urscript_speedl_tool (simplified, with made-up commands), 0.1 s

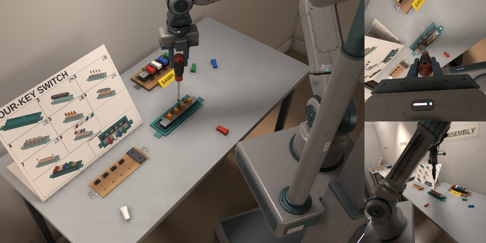R -6 826 983, 0 100 0, 98 0 19, 31. Base. Camera 1076, 0 75 67, 100 -1 0

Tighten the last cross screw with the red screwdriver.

speedl(in_tool([0.040, 0.089, 0.008, 0.01, 0.00, -1.70]), a=5)
rq_move(205)
set_base([0.000, 0.000, 0.00])
